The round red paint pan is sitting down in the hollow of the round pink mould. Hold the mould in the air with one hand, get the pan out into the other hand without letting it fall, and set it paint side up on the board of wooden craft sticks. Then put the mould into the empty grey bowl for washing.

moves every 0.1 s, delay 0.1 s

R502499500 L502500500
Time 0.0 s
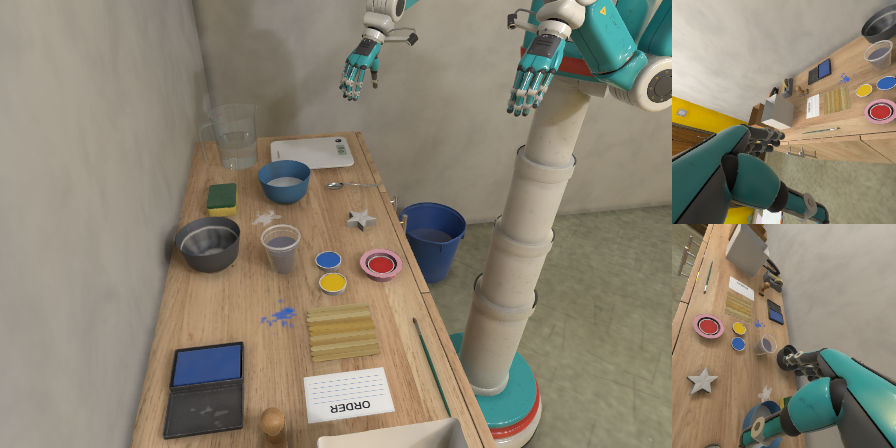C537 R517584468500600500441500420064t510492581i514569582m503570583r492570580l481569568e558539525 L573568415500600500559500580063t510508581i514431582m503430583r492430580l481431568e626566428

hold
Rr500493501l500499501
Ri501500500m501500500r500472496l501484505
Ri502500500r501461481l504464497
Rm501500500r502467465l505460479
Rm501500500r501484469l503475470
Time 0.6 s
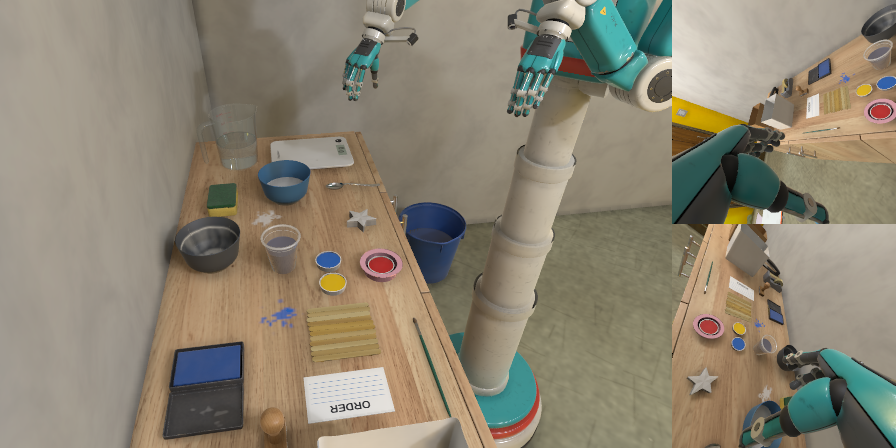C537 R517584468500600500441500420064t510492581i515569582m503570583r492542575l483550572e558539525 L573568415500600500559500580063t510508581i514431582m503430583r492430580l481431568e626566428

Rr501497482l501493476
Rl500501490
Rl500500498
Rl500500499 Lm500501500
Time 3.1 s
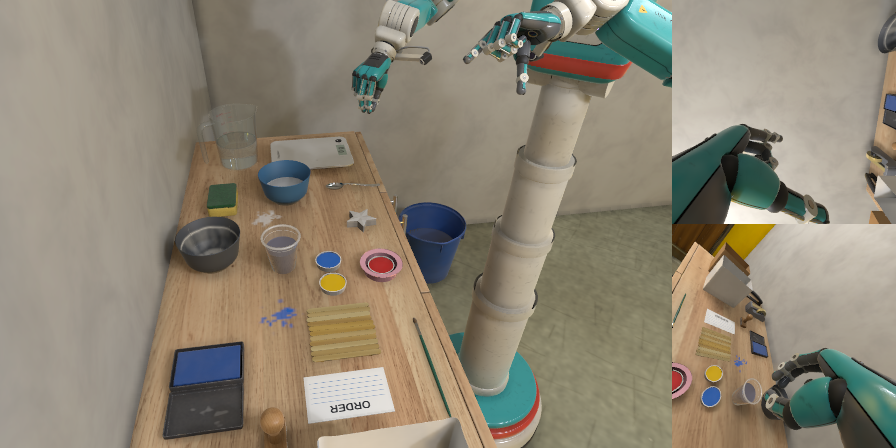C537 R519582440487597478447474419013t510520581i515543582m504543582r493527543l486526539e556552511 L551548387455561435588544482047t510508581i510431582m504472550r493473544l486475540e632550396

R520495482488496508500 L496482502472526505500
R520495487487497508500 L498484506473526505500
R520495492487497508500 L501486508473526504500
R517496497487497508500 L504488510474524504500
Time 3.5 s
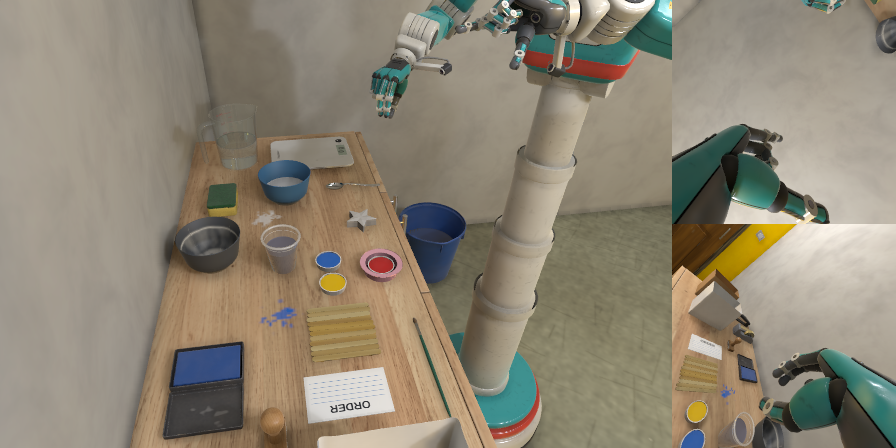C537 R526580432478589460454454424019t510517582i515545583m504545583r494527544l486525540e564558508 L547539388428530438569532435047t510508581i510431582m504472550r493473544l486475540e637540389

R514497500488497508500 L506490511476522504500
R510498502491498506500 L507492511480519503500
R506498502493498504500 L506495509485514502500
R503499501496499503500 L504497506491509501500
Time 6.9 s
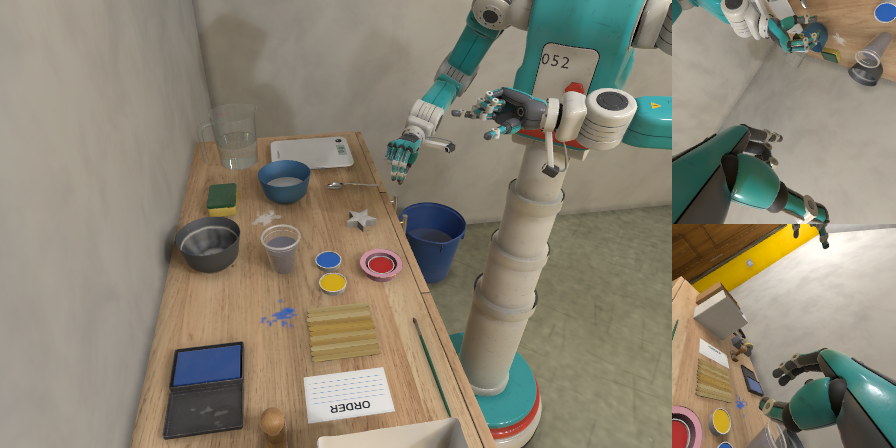C537 R532613431469576442465435433019t510516582i515545583m504545583r494527544l486525540e572591511 L549569394407504465535500406047t510508581i510431582m504472550r493473544l486475540e640560382

R501520501e499521499 L501520501e499521499
R501520501e499521499 L502520501e499521499
R501521501e499521499 L502520501e499521499
R501520500e499521498 L501520500e499521499
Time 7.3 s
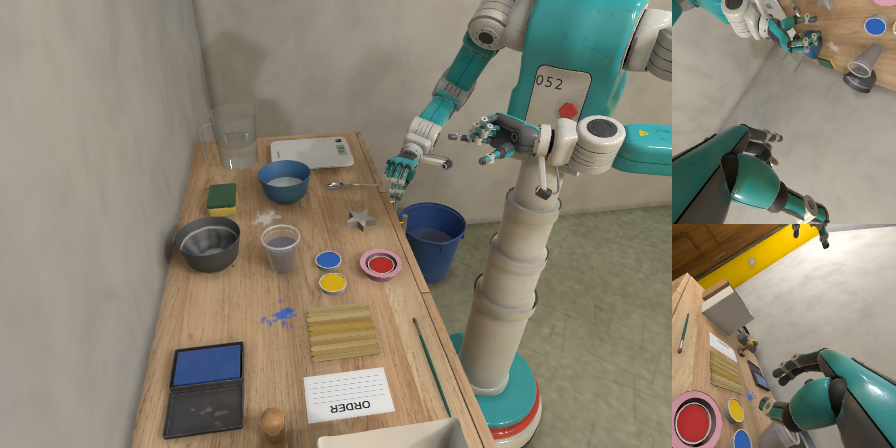C537 R532622431469576442465435433019t510516582i515545583m504545583r494527544l486525540e572599511 L549578394407504465535500406047t510508581i510431582m504472550r493473544l486475540e640569382

R501519500e499521499 L501519500e499520499
R501519501e499521499 L501519501e499521498
R501521501e499521499 L501520501e499522498
R501520501e499521499 L501520501e499521498
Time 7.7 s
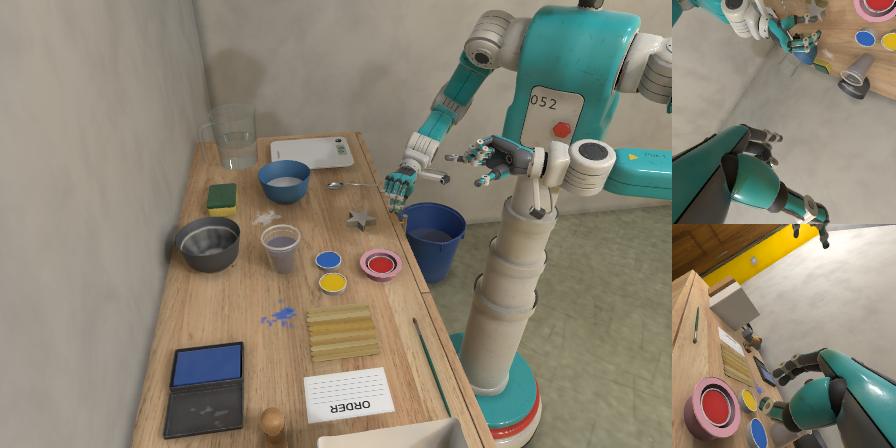C537 R532631431469576442465435433019t510516582i515545583m504545583r494527544l486525540e572608511 L549587394407504465535500406047t510508581i510431582m504472550r493473544l486475540e640578381

R500520500e499521499 L501520501e499521498
R500518501e498521499 L501518501e499520498
R501514501e498520500 L501514501e499516497
R501509501e499514500 L501509501e499511498
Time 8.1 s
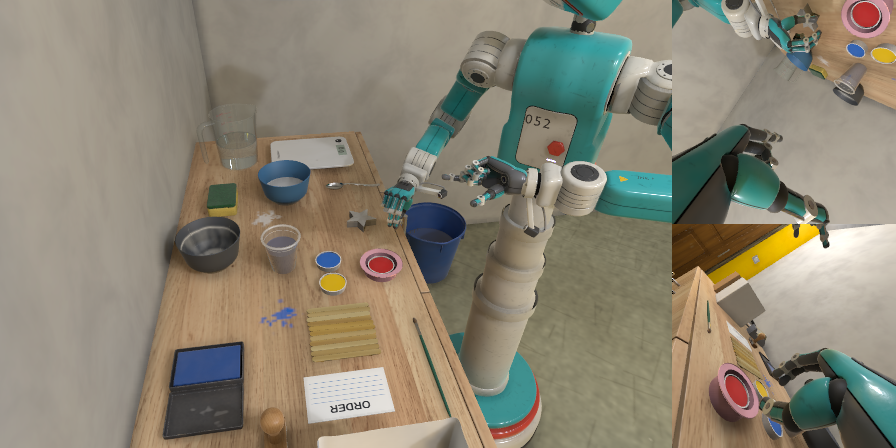C537 R532639431469576442465435433019t510516582i515545583m504545583r494527544l486525540e572617511 L549595394407504465535500407047t510508581i510431582m504472550r493473544l486475540e640587380

Re499507499 L501504501
hold
hold
R500505499
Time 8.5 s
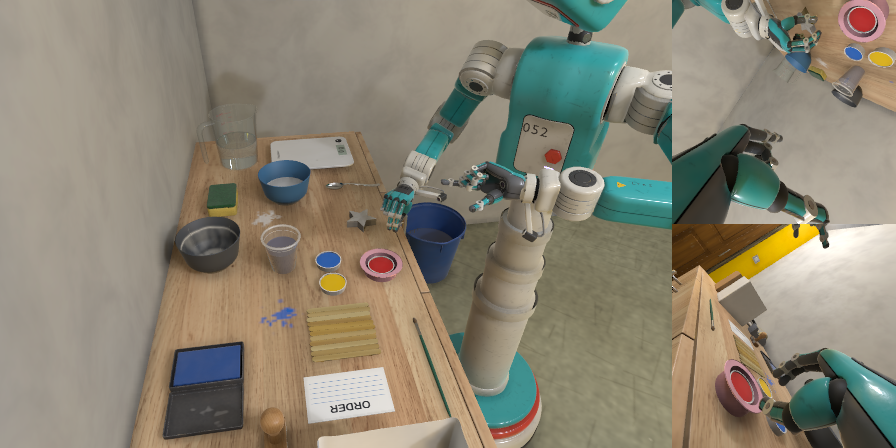C537 R532640431469576442465435433019t510516582i515545583m504545583r494527544l486525540e572620511 L549596394407504465535500406047t510508581i510431582m504472550r493473544l486475540e640589380

R499509496
R498513494
R497516493499499500500
R496518491
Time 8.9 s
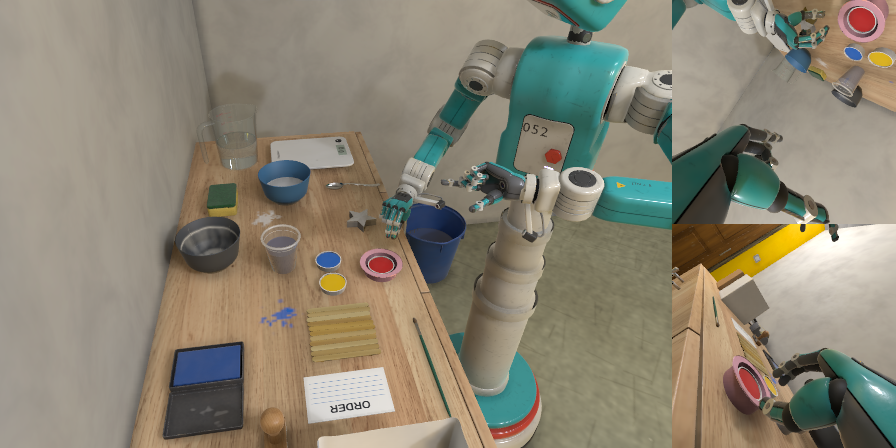C537 R531645429469576442465435433019t510516582i515545583m504545583r494527544l486525540e572622509 L549596394407504465535500406047t510508581i510431582m504472550r493473544l486475540e640589380

R495517491
R496513492
R498508495
R499503498
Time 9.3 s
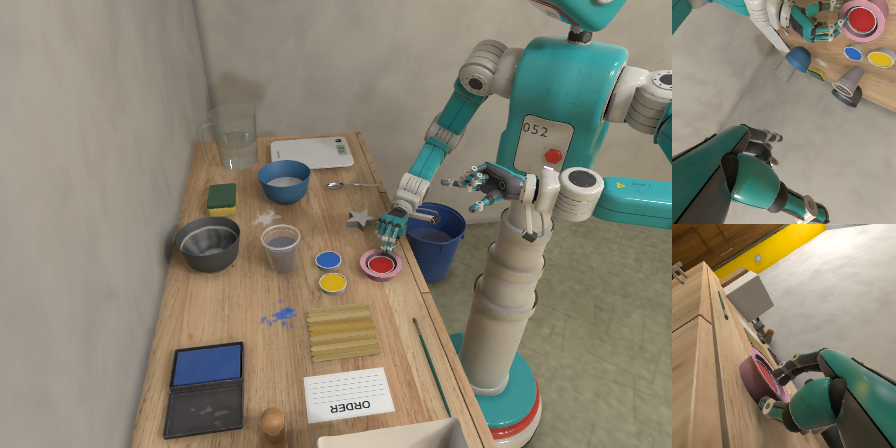C537 R529651425470575441465434433019t510516582i515545583m504545583r494527544l486525540e569624504 L549597394407504465535500406047t510508581i510431582m504472550r493473544l486475540e640589380

hold
hold
Rt500506500i500495500m500495500
hold
Rt500506500i500494500m500495500
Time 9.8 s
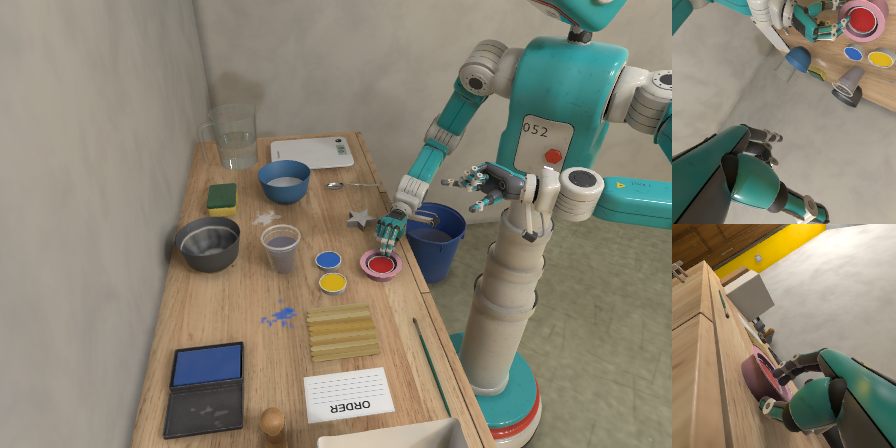C537 R529651425470575441465434433017t510518582i515544583m504544583r494527544l486525540e569625503 L549596394407504465535500406047t510508581i510431582m504472550r493473544l486475540e640589380

Rt500505500i500494500m500495500
Rt500505500i500494500m500495500
Rt500505500i500494500m500495500
Rt500502499i500497499m500499499
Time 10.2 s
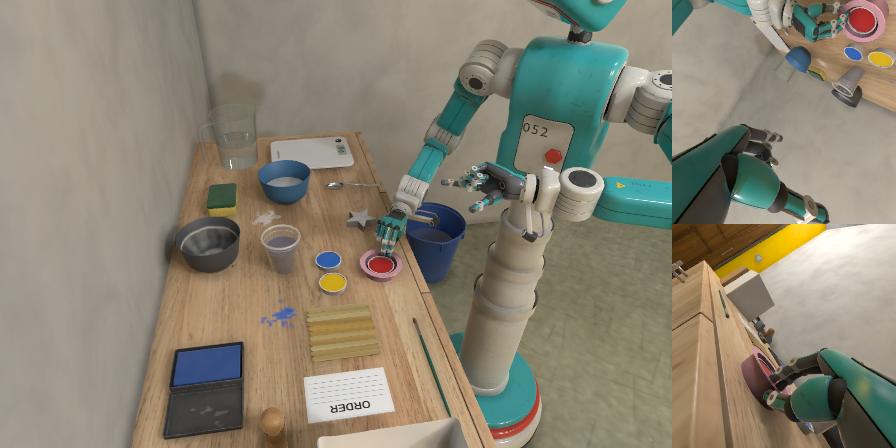C537 R529651425470575441465434433004t510524583i516538583m504538583r494527544l486525540e569625503 L549597394407504465535500406047t510508581i510431582m504472550r493473544l486475540e640590380

Rt502515493i498492496m499494496r500500499l500500499
Rt504527484i496486492m499488492r500500498l500500498
Rt505532478i495482489m499485490
R501498501r500500498
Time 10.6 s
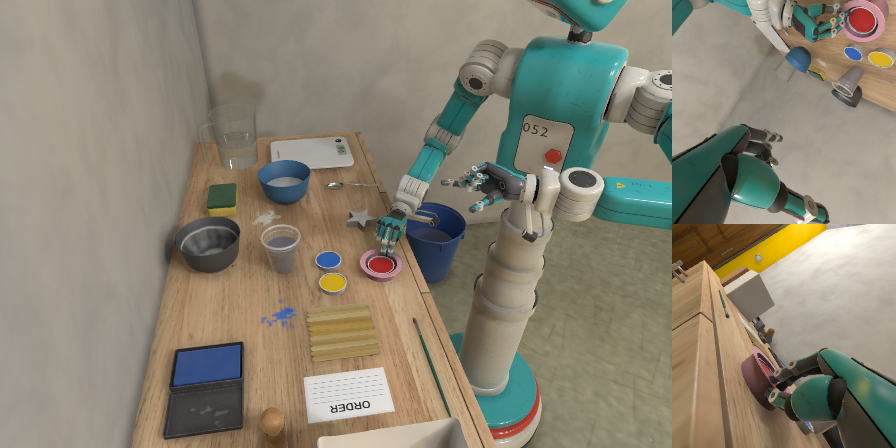C537 R529651425470575441465434433000t510526582i516536583m503536582r494527543l486526539e569625503 L549597394407504465535500406047t510508581i510431582m504472550r493473544l486475540e640590380

R501491501t505529480r500500498l501500498
R501484500
R501480500r500500498
R501480501
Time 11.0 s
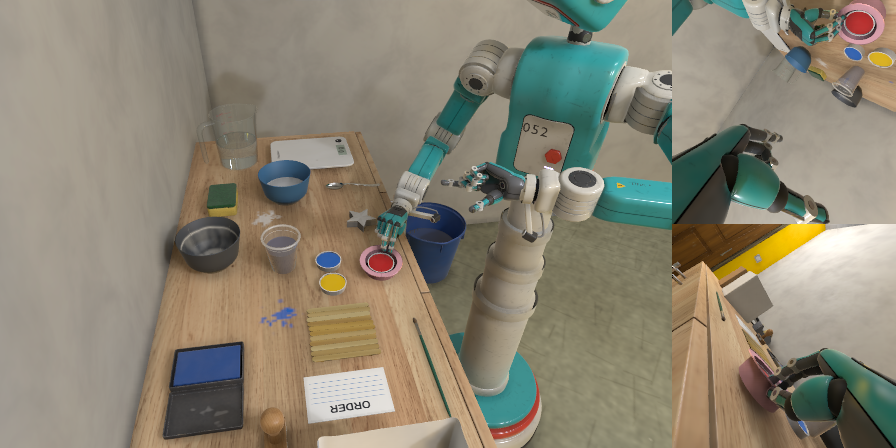C537 R529648425470575441465434433000t510527581i516536583m503536582r494527541l487526537e569624504 L549597394407504465535500406047t510508581i510431582m504472550r493473544l486475540e640590380

R501487501r500500498l500500498
hold
hold
hold
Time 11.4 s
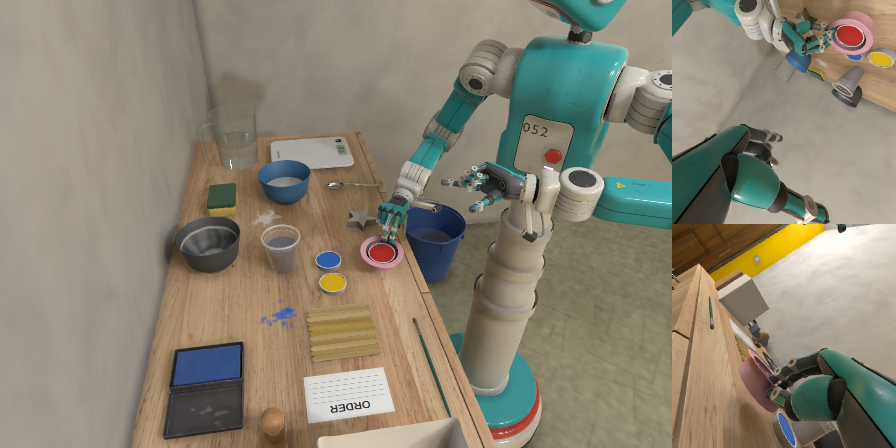C537 R529643425470575442465434433000t510527581i516536583m503536582r494526538l486526535e568623505 L549597394407504465535500406047t510508581i510431582m504472550r493473544l486475540e640590380

R501492499501496503500
R500483497503491507500
R499477493506485512500
R499473489507480516500
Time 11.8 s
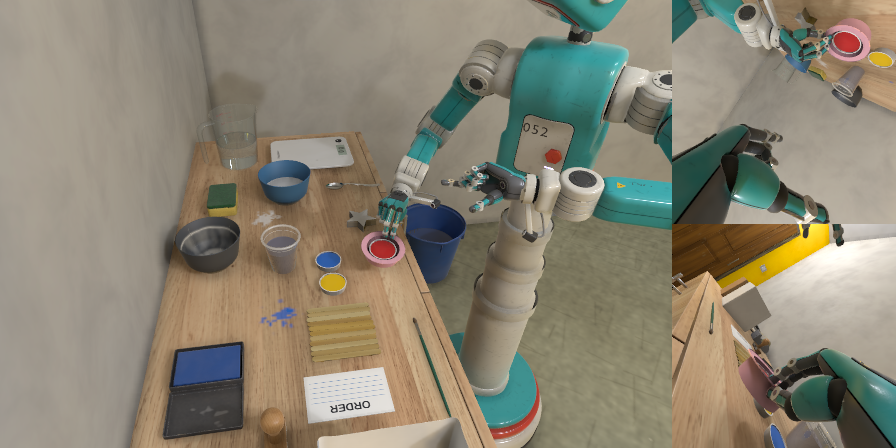C537 R529639424470575441476434428000t510527581i516536583m503536582r494526538l486526534e564621507 L550597394407504465535500406047t510508581i510431582m504472550r493473544l486475540e640590380

R499469485508477518500
R499467482508477518500
R499469482508479517500i495482489r500501499l500501500
R499472483507482515500e463460481
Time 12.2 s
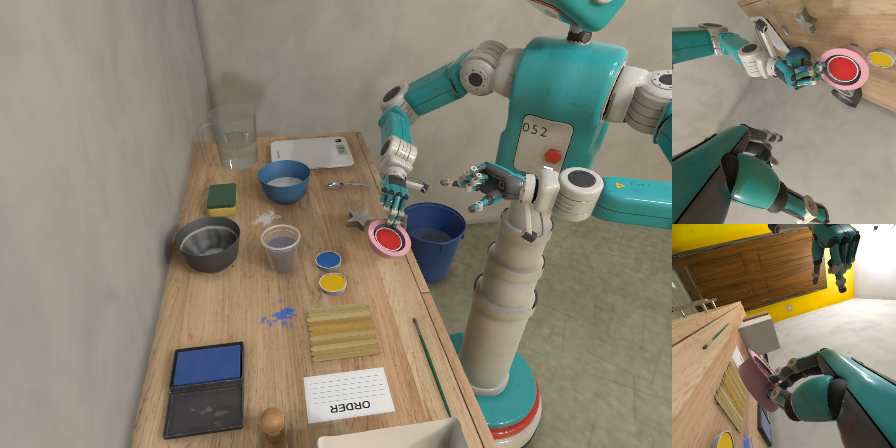C537 R528628417470574440512441420000t510527581i516536583m503536582r494526538l486526534e542608505 L549597394407504465535500406047t510508581i510431582m504472550r493473544l486475540e640590380

R499473485506483514500e473466480
R499473485506484514500e480474480
R499473484506484514500e485483478
R501471481507482514500
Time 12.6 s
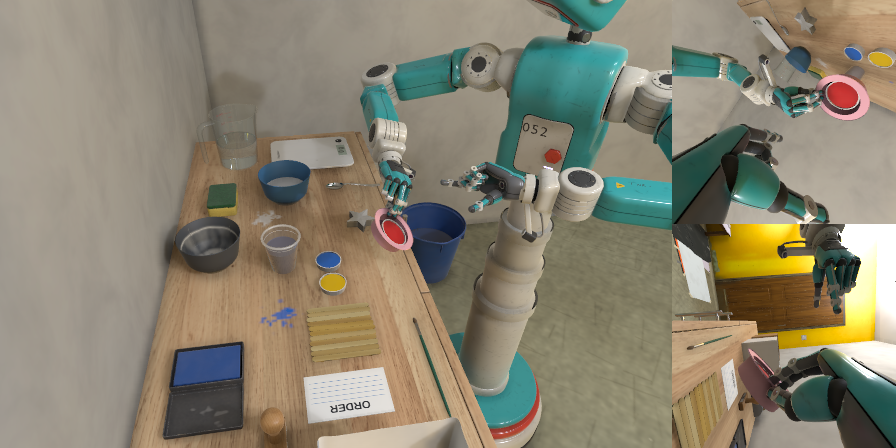C537 R527615410469574440547457423000t509527581i516535583m503536582r494527538l486526534e529593498 L549597394407504465535500406047t510508581i510431582m504472550r493473544l486475540e640590380

R503467478507479516500
R505465478508477518500
R506467480508476519500
R508469483508476519500
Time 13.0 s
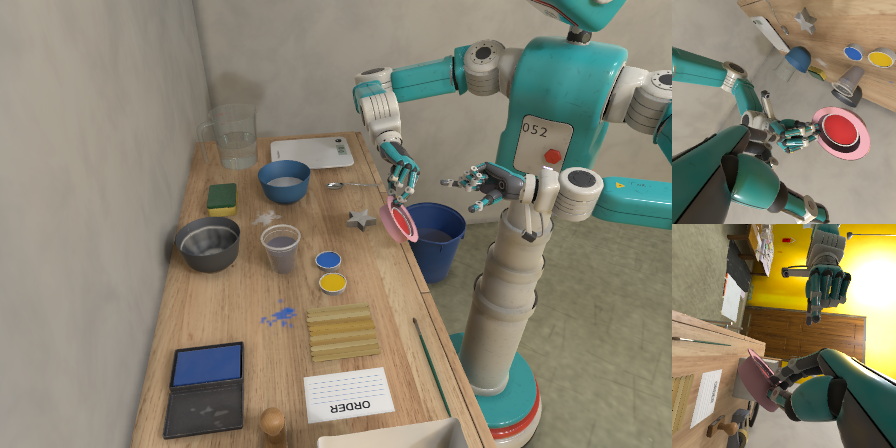C537 R527602401470574439576480438000t509527581i516535582m503536582r494527538l486526534e525590486 L549597394407504465535500406047t510508581i510431582m504472550r493473544l486475540e640590380

R509473486508476518500
R510477490508478518500
R511482495507480517500
R511487499506483514500 L505499502
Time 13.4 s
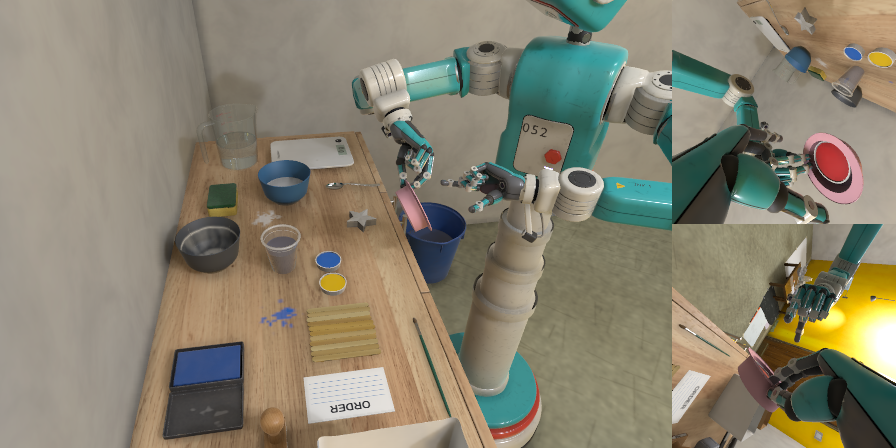C537 R530592395471573438594509466000t509527581i516535582m503536582r494527538l486526534e524585470 L549597394407504465535500406047t510508581i510431582m504472550r493473544l486475540e640590380

R510492501505487510500 L510497504
R507496502503492506500 L507498503
L497501499
R501499501 L492503497
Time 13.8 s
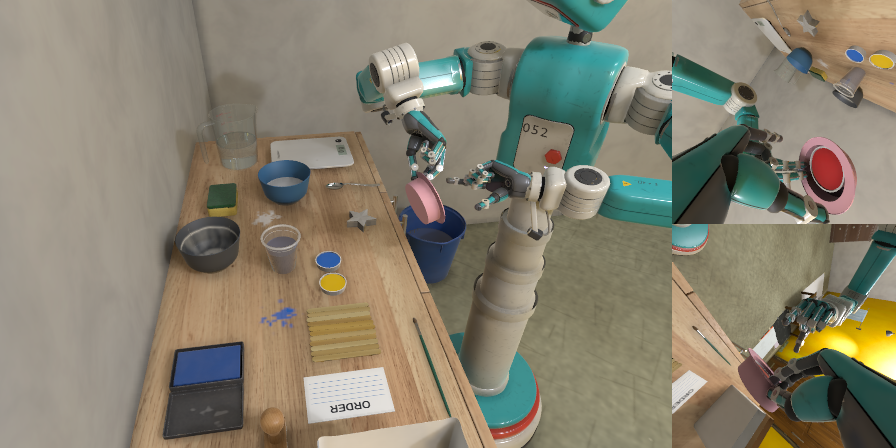C537 R534589395472573437596523483000t509527581i516535582m503536582r494527538l486526534e525581464 L551596395407504465535500407047t510508581i510431582m504472550r493473544l486475540e642589380

L494501499
L499500501499500501500
hold
L502499501500500500500
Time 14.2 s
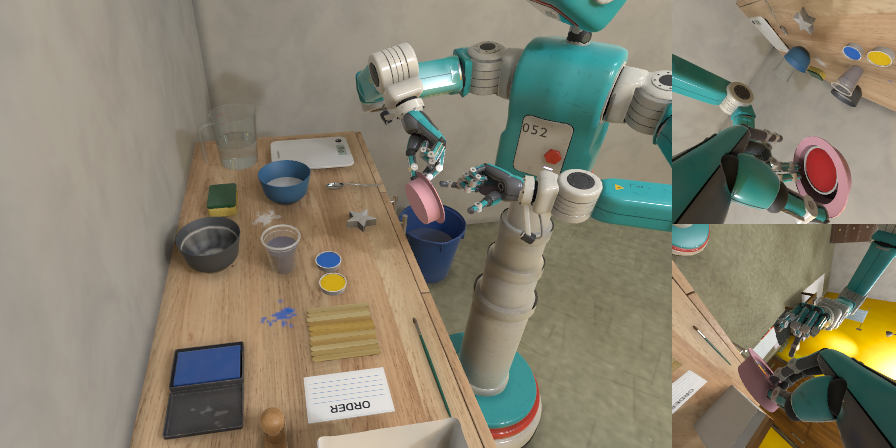C537 R533589395472573437596522483000t509527581i516535582m503536582r494527538l486526534e525581464 L549597394406503465535500406047t510508581i510431582m504472550r493473544l486475540e640590380

hold
hold
R502500501499500504500 L495501499499500502500
R504500501497500507500 L489501496499500503500
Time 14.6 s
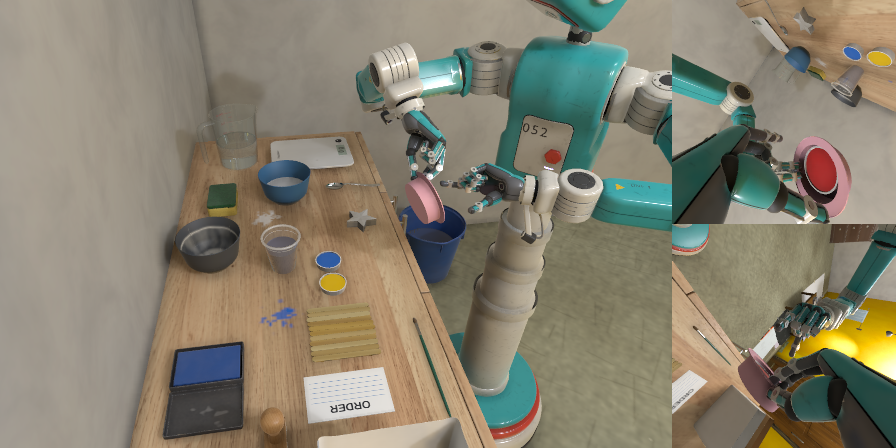C537 R533589395471573437596523483000t509527581i516535582m503536582r494527538l486526534e525581464 L549597394407503465535500406047t510508581i510431582m504472550r493473544l486475540e640590380

R504499502495500509500 L487501496499500504500
R504499502494500510500 L488501496498500505500
R504500502494500511500 L490501497497500506500
R505500502494500511500 L492501497497500507500
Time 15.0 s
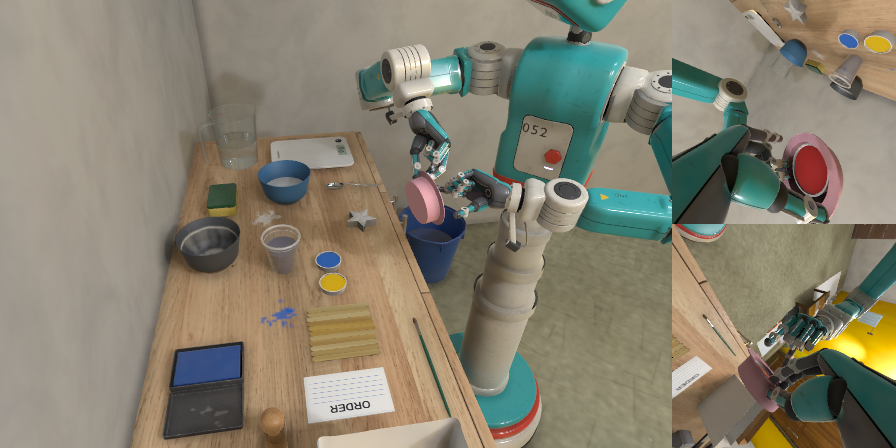C537 R534589395462563433592534480000t509527581i516535582m503536582r494527538l486526534e524581466 L543598392406496465535500406047t510508581i510431582m504472550r493473544l486475540e635594381

R505500502494500512500 L494500498498500507500
R505500502495500513500 L497500499498500507500
R505500502495500513500 L499500500497500507500
R505500502495500513500 L500501501497500508500
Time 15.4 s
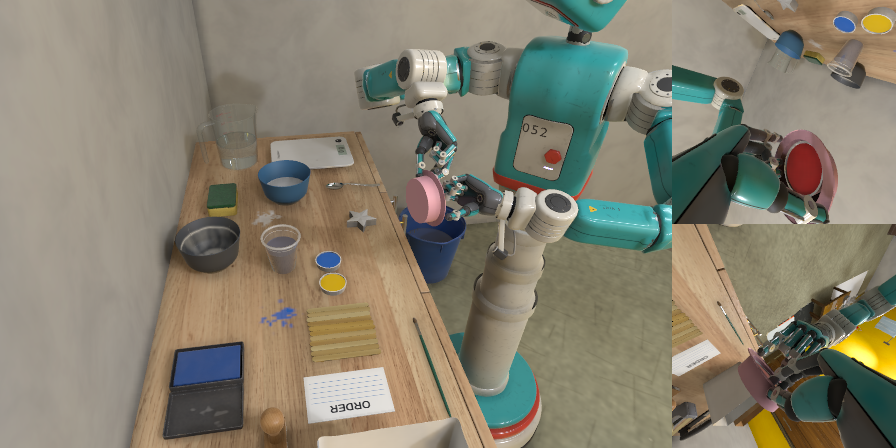C537 R536589396452550428584548477000t509527581i516535582m503536582r494527538l486526534e524582468 L540598391407486465535500406047t510508581i510431582m504472550r493473544l486475540e632600384

R505500502495500514500i496481489m499485491r499501499 L500501500497500508500
R505500502495500513500 L501501500497500507500
R503500502497500508500 L501500500498500505500
R502500501499500503500 L501500501500500502500
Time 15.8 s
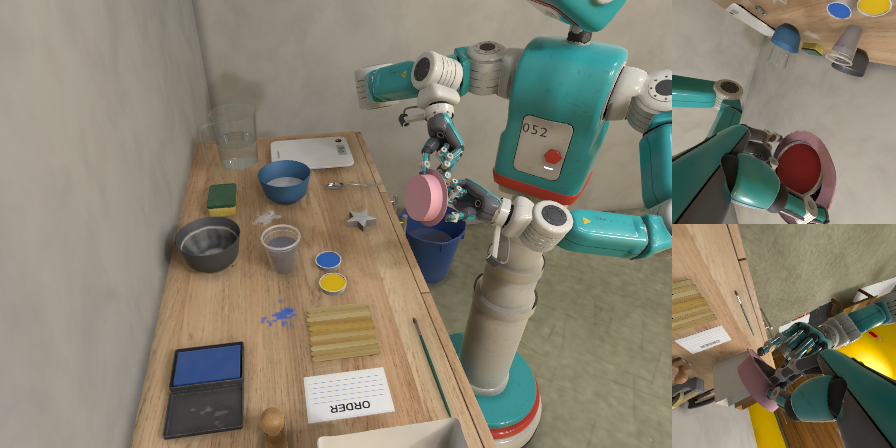C537 R537589396444535425574561473000t509527581i515535583m505536582r493528537l486526534e524582470 L540598390409475466535499406047t510508581i510431582m504472550r493473544l486475540e631606387

hold
hold
L502499501
hold
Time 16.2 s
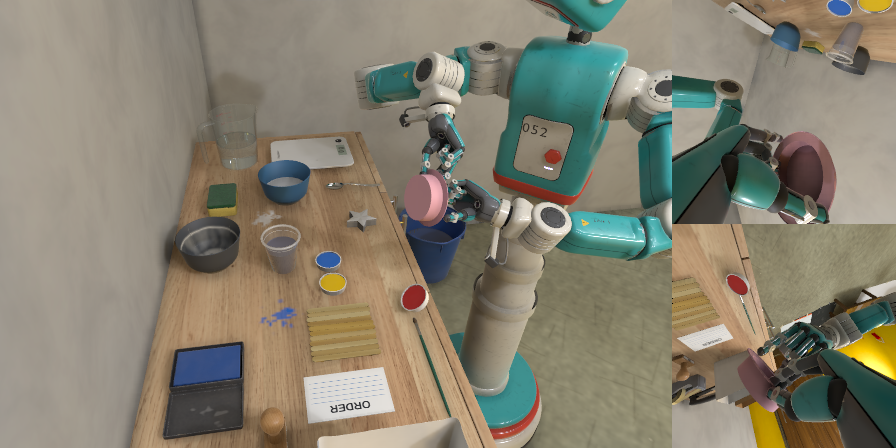C537 R537589396444534425574562473000t509527581i515535583m505536582r493528537l486526534e524583470 L540598390410474466535500406047t510508581i510431582m504472550r493473544l486475540e631607388

hold
hold
hold
hold
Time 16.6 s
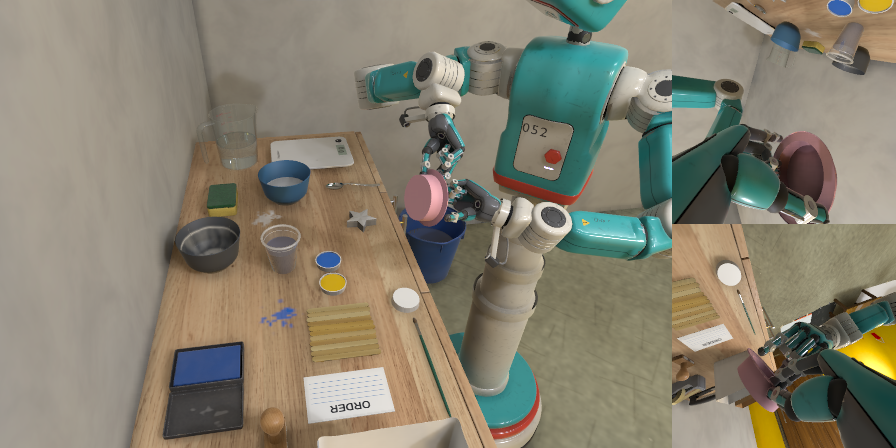C537 R537589396444534425574562473000t509527581i515535583m505536582r493528537l486526534e524583470 L540598390410474466535500406047t510508581i510431582m504472550r493473544l486475540e631607388

hold
hold
R498498500 L504500502
R494497498 L507501503
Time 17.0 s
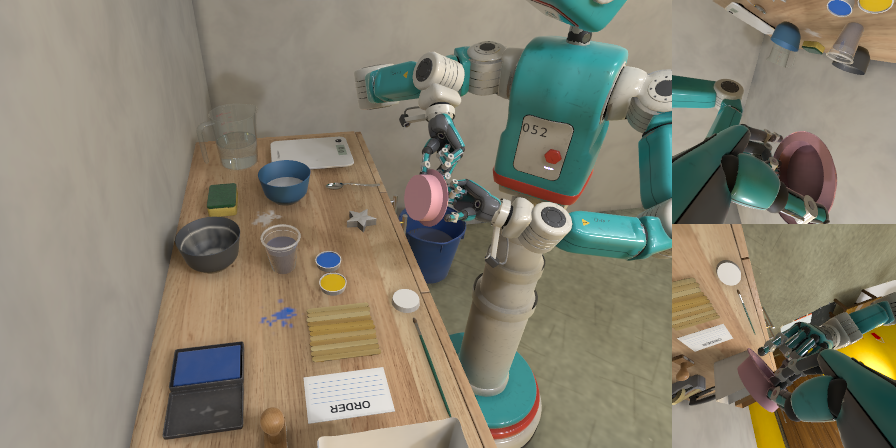C537 R537589396444534425574562473000t509527581i515535583m505536582r493528537l486526534e524583470 L540598391410474466535500406047t510508581i510431582m504472550r493473544l486475540e631607388

R490496497 L511502504
R488496495499502499500 L512502505t500496501i500504501
R487497491495511489500 L508501505501499497500t500485503i500513503m500500499r500500499l501500499
R486499488490521478500t506528481m498485490l500501500 L503501504502499494500t500497501i500502501
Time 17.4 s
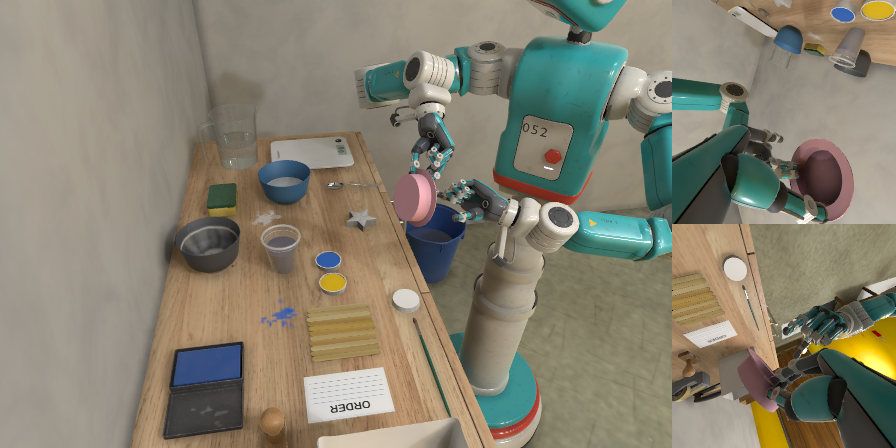C537 R532588394442535426574560470000t509527581i515535583m505536582r493528537l486526534e524582470 L544599392409475466535500406043t510506582i510433583m504472550r493473544l486475540e635608388

R484500489488526472500 L501502503503499493500
R481498492487528471500 L501502504504499493500
R477496496487528472500 L501501504503499492500l500500501
R474495500486528472500 L501501504503499492500r500500501
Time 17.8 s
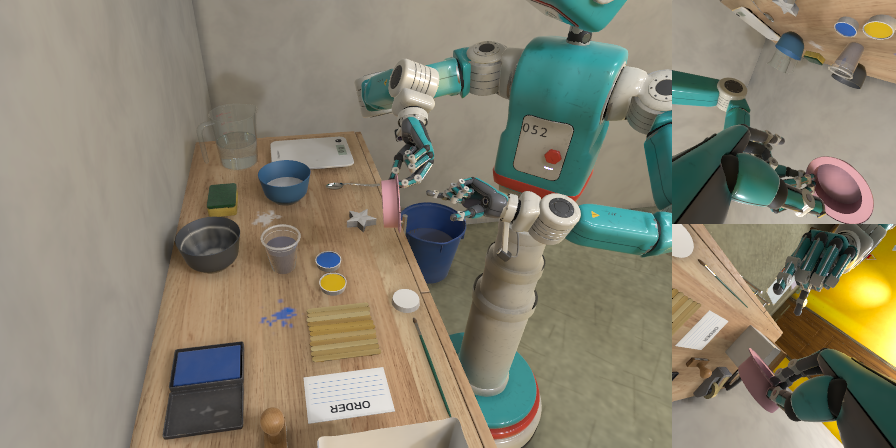C537 R523588390434549443572521434000t510527581i515535583m504536582r493528537l486527534e524585468 L544601393408486463537501407041t510503583i510434583m504472549r493474543l486475539e636605386

R470494505486528472500e500503505 L501501504503499493500
R467493508486528473500 L501501504503499493500
R464492512485528473500 L500501504503499492500
R462492515485528474500 L500502503503499492500
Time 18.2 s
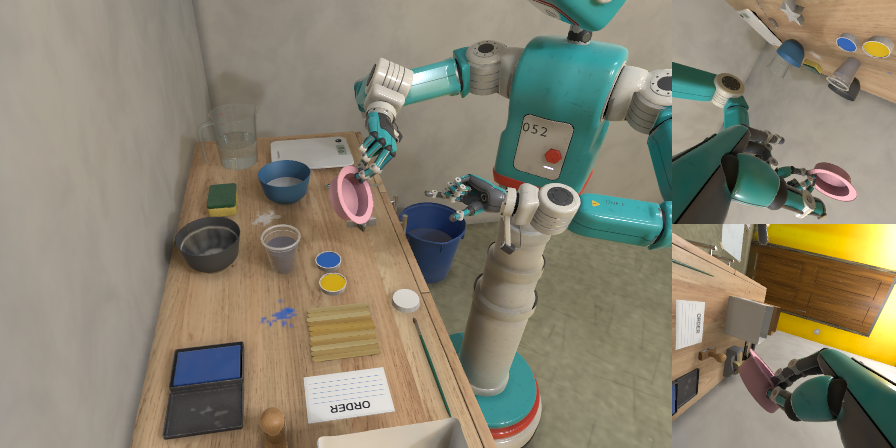C537 R510586392437566458540481410000t510527581i515535583m504536582r493528537l486527534e524587470 L544601395408498462538501408041t510504582i510434583m504472549r493474544l486475540e635599383

R460492519485529474500 L500501504504499493500
R459491521484529475500 L501501504504499493500
R457491525484529475500 L501501504503499492500
R456491527484530476500 L501502503503499492500
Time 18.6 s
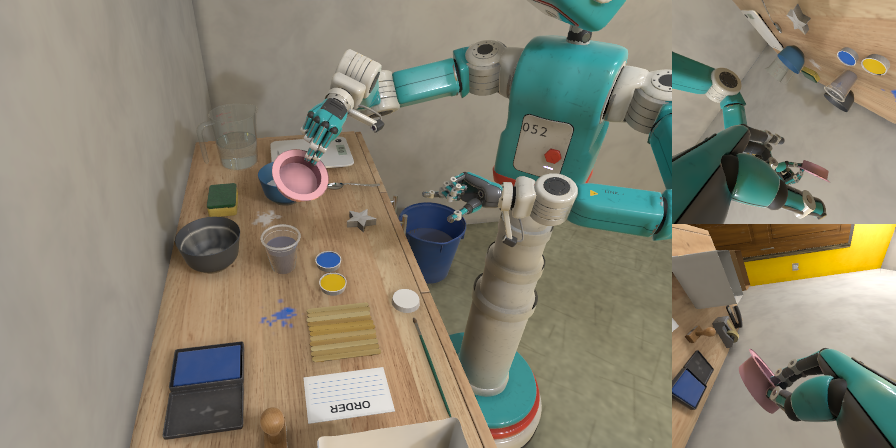C537 R492583400450579465489455412000t510527581i515535583m504536582r493528537l486527534e524588473 L543603396409510460540501408041t510504582i510434583m504472549r493474544l486475540e634593381

R456492529484531477500 L501501504503499493500
R457493531484531478500 L501501504503499493500
R458494533484531479500 L501501503503499492500
R460495533484532479500 L501502503503498492500
